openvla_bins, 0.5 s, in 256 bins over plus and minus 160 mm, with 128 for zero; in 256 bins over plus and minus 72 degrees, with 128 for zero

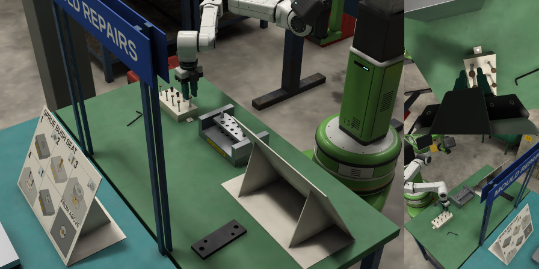R -46 -152 2076, 3 79 61, -83 36 -43, 26. Base. Camera 2103, -3 -79 -61

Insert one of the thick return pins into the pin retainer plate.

128 129 129 128 128 128 0 128 128 128
